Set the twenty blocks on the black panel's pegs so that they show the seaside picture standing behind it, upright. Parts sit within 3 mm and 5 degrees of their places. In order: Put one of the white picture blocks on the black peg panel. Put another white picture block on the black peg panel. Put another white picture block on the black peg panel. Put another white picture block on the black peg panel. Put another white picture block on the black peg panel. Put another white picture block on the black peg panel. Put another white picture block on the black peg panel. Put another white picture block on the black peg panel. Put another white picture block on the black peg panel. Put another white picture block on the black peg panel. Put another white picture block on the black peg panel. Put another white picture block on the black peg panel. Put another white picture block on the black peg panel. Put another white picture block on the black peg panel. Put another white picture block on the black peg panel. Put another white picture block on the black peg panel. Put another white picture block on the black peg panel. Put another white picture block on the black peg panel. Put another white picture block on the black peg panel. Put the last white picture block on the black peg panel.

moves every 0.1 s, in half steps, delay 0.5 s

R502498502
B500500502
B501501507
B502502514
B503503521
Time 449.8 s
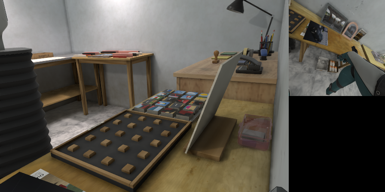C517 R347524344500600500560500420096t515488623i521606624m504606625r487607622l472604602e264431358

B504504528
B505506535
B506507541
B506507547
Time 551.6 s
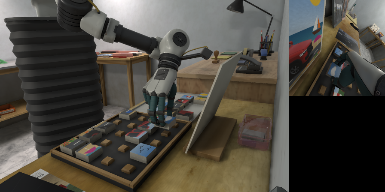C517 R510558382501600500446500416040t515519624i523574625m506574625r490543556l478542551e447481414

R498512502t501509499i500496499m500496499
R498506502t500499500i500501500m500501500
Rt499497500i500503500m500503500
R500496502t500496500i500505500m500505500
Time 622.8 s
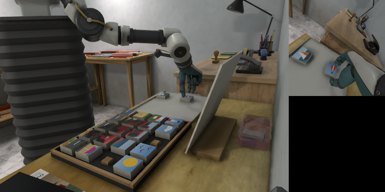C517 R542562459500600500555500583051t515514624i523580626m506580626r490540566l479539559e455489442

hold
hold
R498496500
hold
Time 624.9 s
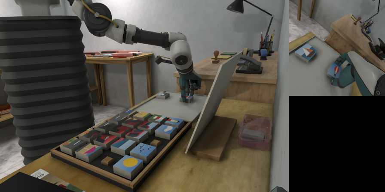C517 R541567459501600502553498585043t515518624i523577625m506576626r490540565l479539559e458487443

R476474447500526502500r500500497l501501497
R461482415500542502500t504539486i498480495m499480493r500500497l500500497
R454482396500552500500
R447486383500560500500r500500497l500500498
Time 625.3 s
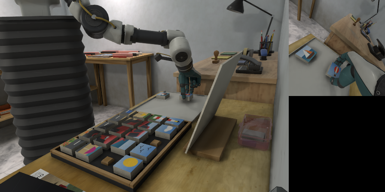C517 R541562458501600501554499584040t515519624i524575625m507574625r490540565l479539558e453490440

R447488385500560500500t503538487l500501498
R449492385500560500500t503536488i498481496m499482494r500501497
R449494385500560500500t503535488i499482496l500501498
R449494385500560500500t503534489i499483496m500483495r499501498
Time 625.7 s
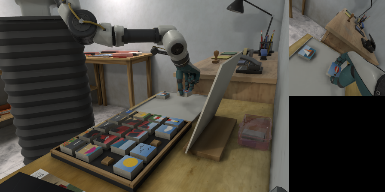C517 R534558443500600500574500568040t516520624i523575625m506574625r491540561l479539554e440494426

R449494383500560500500t502533490m500484495l500501499
R451496384500560500500t502532490i498484496r499501499
R449498383500562500500t502531491l500501499
R449498385500562500500i498485497m499484495r500502499
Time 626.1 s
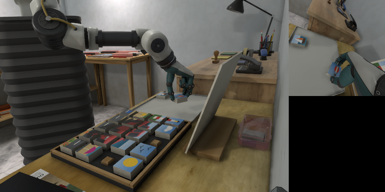C517 R525556423500600500593500537040t515520624i523575625m506574625r491541558l479540552e423491408

R451500386500560500500t503530491
R456504396500554500500
R462506411500548500500
R471506434500536500500t503532490i499483496
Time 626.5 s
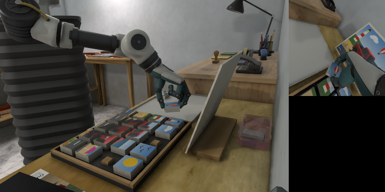C517 R514556396500600500600500492040t515520624i523574625m506574625r490542557l478541551e413482395

R481504456500524500500
R490500481500512500500
R497498494
hold
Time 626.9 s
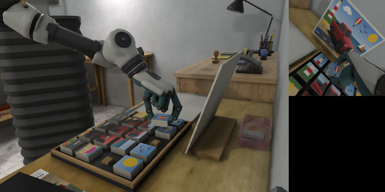C517 R505557375500600500590500456040t515520624i523575625m506574625r490543556l478542550e409475387

hold
hold
hold
hold
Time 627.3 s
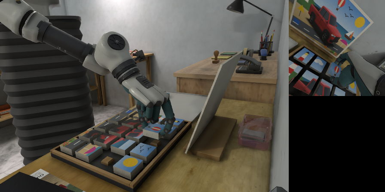C517 R502558369501600501584500446040t515520624i524575625m506574625r490543556l478542550e408473386

R502498504
hold
hold
R500496504
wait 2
R500512500498500502500
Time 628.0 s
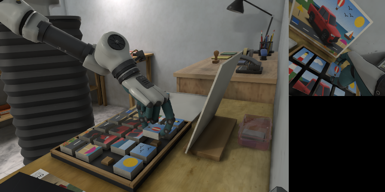C517 R502558369501600501584500446040t515520624i524575625m506574625r490543556l478542550e409474387

R498528500
R498530502
R500518504500498500500t502525494i499487498m500487497
R502508504t500509498i500496499m500496499
R500504502t500499500i500501500m500501500
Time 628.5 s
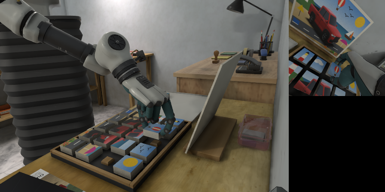C517 R502560369500600500584500446040t515520624i524575625m506574625r490543556l478542550e409475387

Rt500497500i500503500m500503500
R502496500t500496500i500504500m500504500
R502494500
R502492500t500496500
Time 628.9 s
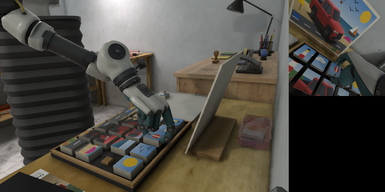C517 R502564369500600500585500447041t515519624i524575626m506575626r490543556l478542550e409479391

R500484502i500499500m500499500
R500476504t500496500i499500500m500501500r500499502l500499501
R499468506t500498500r500497503l500499503
R501466512500496500500t500499500i500501500m500501500r500498506l501498506
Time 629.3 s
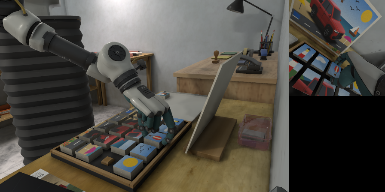C517 R502564369500600500585500447048t515516624i524579625m506579626r490543556l478542550e410480392

R504474533500486500500t500501500r500499504
R507486559500476500500l500499502
R512494592500464500500r500500502l500500502
R515496614500454500500t500501500r500500502
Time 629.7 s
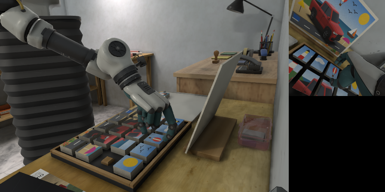C517 R502560369500600500585500447052t515512624i523579625m506580626r490541558l478541552e409476389

R516498623500448500500r500500502
R516500625500446500500r500500502l500500502
R516502625500448500500r500500502
R516502625500448500500r500500502
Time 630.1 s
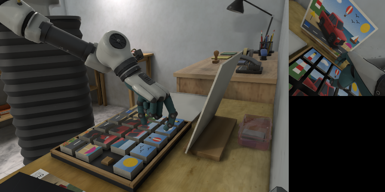C517 R504557379500600500592500460052t515513624i524580625m506580626r490540562l478539556e407475388

R518502627500448500500l501500501
R518502625500446500500
R516504623500448502500
R516502625500446502500
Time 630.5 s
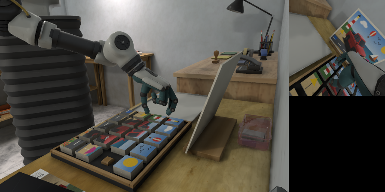C517 R507558404500600499600500495051t515514624i524580625m506580626r490540565l478539559e407484396

R516502625500448500500
R516504625502446500500
R516506625502448500500
R516504623500448500500
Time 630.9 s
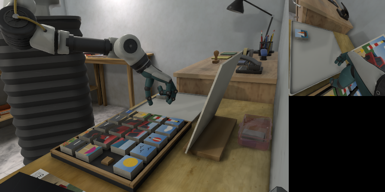C517 R510559428500600499595500530051t515514624i524580625m506580626r490540566l479539560e410494410

R513506610500452500500
R511506596500458500500
R508504571500470500500
R506502549500480500500
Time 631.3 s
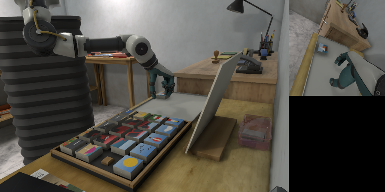C517 R514560456500600500576500565051t515514624i524580625m506580626r490540566l479539560e418501427

R501500522500490500500
hold
hold
hold
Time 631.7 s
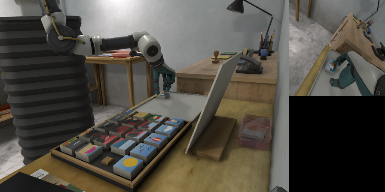C517 R516562473500600500557500582051t515514624i524580625m506580626r490540566l479539560e427503442

hold
hold
R498498500
hold
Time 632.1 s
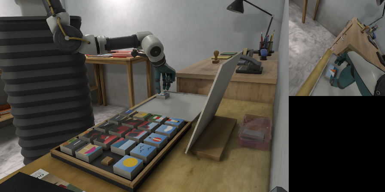C517 R517562475500600500554500584051t515514624i524580625m506580626r490540566l479539560e428503445

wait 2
R498508500502500498500
R496520500504500496500
R496524500
R498518502
R500510502
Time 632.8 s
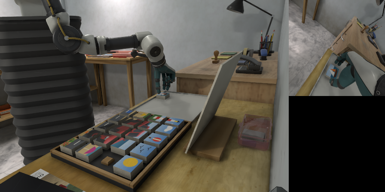C517 R517562475500600500554500584051t515514624i524580625m506580626r490540566l479539560e428503445

Rt500506500i500494500m500493500
Rt500504500i500498500m500498499
R500496500t501516498i499492499m500492498r500500498l500500498
R500486500t500499500i500495500m500499500r500499500l500499500
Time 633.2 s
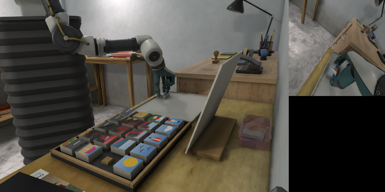C517 R516567475501600502554498584051t515514624i524580625m506580626r490540566l479539560e428503444

R500474500t500504500i500497500m500497500
R498462498498502500500t501519496i499490498m500491497r500500499l500500499
R495460491496508502500t503536489i498485496m499485495r500500497l501500497
R487466472498522502500t504539486i498482495m499483494
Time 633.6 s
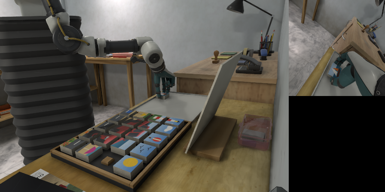C517 R517567475501600502554498584043t515518624i524577625m506576625r490540566l479539559e428503444

R480478449500538502500t504539486i498480495m499481494r500500497l501501497
R469484418500560500500r500500497
R464486397500576500500l500500498
R459488387500582500500r500500497l500500498
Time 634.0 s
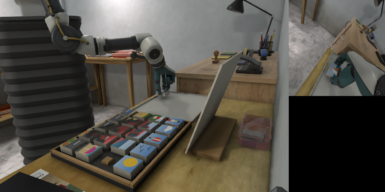C517 R516561473501600500557499582040t515520624i523575625m506575625r490540563l479539557e427503443

R460488391500582500500
R462492393498582500500t503536487m500482494r500501497l500501498
R464494395498580500500
R462496391498582500500t503535488i499481495
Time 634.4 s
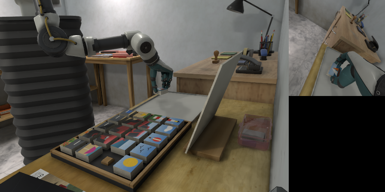C517 R511558459500600500582500557040t515520624i523575625m506575625r490540561l479540555e414503432

R460496389500584500500i499481496m499483495r500501499l500501499
R461498385500586500500t503534489i499482496
R461498383498588502500r499501499l500501499
R459498381498588502500t503533489r499501499
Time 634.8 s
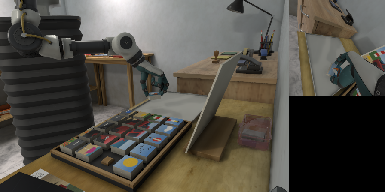C517 R503557437500600500600500505040t515520624i523575625m506575625r490540558l479540552e401500420

R459496383498588502500
R459496381498590502500
R459496383498588502500
R459498381498588502500
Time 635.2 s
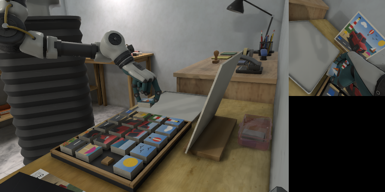C517 R494556412501600501582500443040t515520624i524575625m506575625r490541556l478541551e396494410

R459500381500588502500t503532490i498483496m500484495r500501500
R459500381500590502500
R461500385500588502500
R464502393500580502500
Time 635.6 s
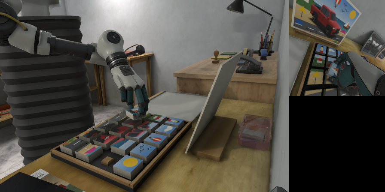C517 R487556391501600501542500409040t515520624i524575625m506575625r490542556l478541551e399487399

R466504408500570502500
R475502435498552502500
R483500458498534502500
R492498479500518502500
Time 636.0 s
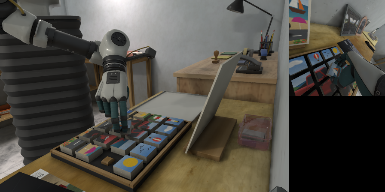C517 R479557368501600501484501401040t515520624i524575625m507575625r490543556l478541551e407478390

R497498494500506500500
hold
hold
hold
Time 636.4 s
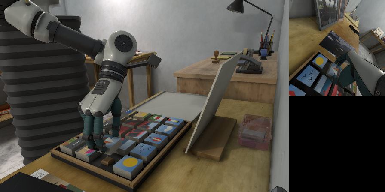C517 R474558352500600500447500415040t515520624i524575625m507575625r490543556l478541551e413475388

hold
hold
R502496504
hold
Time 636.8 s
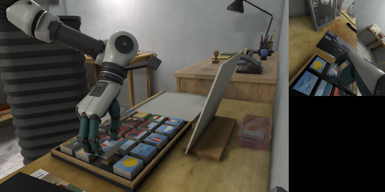C517 R474558352501600500446501416040t515520624i524575625m507575625r490543556l478541551e414475388

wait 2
R502512500
R502526500500498502500
R502528502
R502516502t503525494i499487498m499487497
R500508502t501509498i500495499m500496499
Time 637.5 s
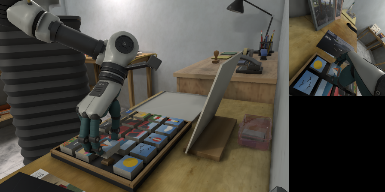C517 R474558352501600500446501416040t515520624i524575625m507575625r490543556l478541551e414476389

R498504502t500499500i500501500m500501500
Rt500497500i500503500m500503500
R500494500t500496500i500505500m500504500
R500492500
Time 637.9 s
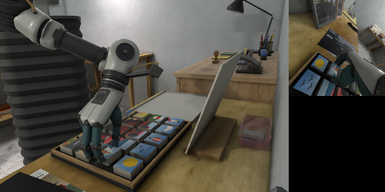C517 R474563352500600500447500415040t515520624i524575625m506575625r490543556l478541551e416481393

R500490500i500501500m500501500
R500486502t500498500i500498500m500499500r500499502l500500503
R500478502t500494500i500503500m500504500l500499503
R500468504t500495500r500498506
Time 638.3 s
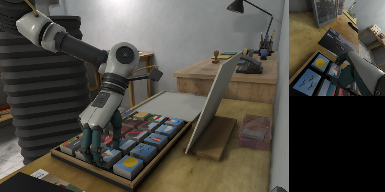C517 R474564351500600500447500415048t515516624i524579625m507579625r490543556l478541551e416481394

R501462506r500499504l501498505
R505454511t500499500l500499503
R510448519r500500502l500500503
R515436530r500500502l500500502
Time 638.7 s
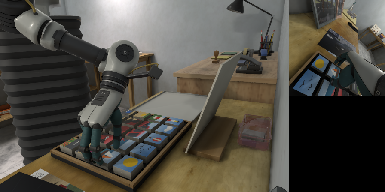C517 R474562351500600500447500415051t515513624i524579625m507579625r490542558l478541553e415479392

R520428539r500500502
R521430543r500500502
R519442542r500500502l501500501
R516460536
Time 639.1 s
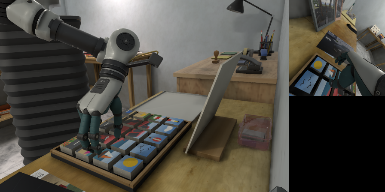C517 R475552354500600500447500415058t515510624i524583625m507583625r490541563l478540557e414472386

R513476526
R508488515
hold
hold
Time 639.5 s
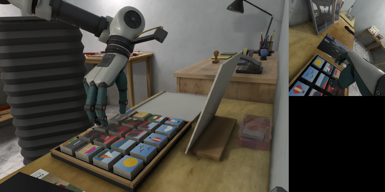C517 R479541361500600500447500415058t515510624i524583625m507583625r490540565l478539559e417462380

hold
hold
hold
hold
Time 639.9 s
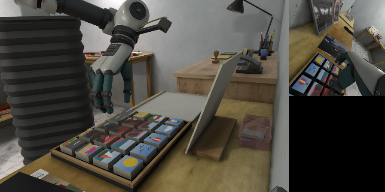C517 R481539364500600500447500415058t515510624i524583625m507583625r490541566l479539559e418462380

hold
hold
hold
hold
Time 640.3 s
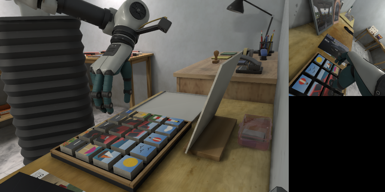C517 R481539364500600500447500415058t515510624i524583625m507583625r490541566l479539559e418462380

hold
hold
hold
hold
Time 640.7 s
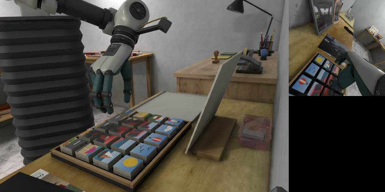C517 R481539364500600500447500415058t515510624i524583625m507583625r490541566l479539559e418462380

done
